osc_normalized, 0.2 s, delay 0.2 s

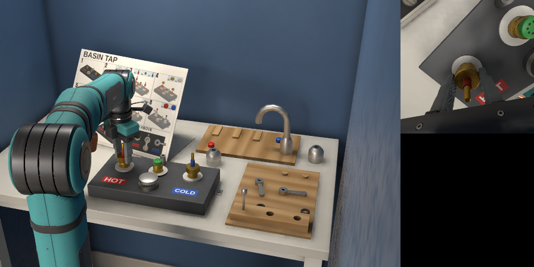R 595 144 77, -1 0 -100, -47 -88 0, 37. Camera -547 -460 837, 84 27 -47, 30 -95 0

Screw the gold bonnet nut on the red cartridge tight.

[0.001, 0.000, -0.001, -0.012, -0.008, -0.621, 0.50]
